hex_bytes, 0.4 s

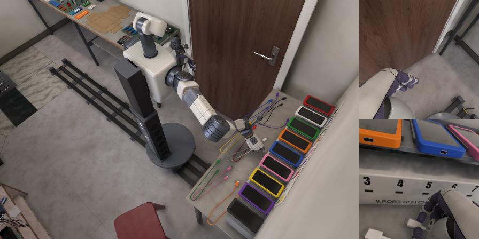R 358 1296 611, 34 93 15, 41 0 -91, 2, tips 18 34 106, 19 57 108, 6 45 65, -10 42 58, -21 41 52. L -58 1240 1236, -6 74 -67, -77 -46 -44, 96, tips 15 12 123, 21 -106 124, 4 -106 125, -13 -107 122, -28 -104 102. Base. Camera 2104, -9 84 54, 99 10 0

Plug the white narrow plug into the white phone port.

9F271147A7B27E88C1FFF800800800800800800800800800800800800800800800800800800800800800000800800800800800800800800800800800800800800800800800800
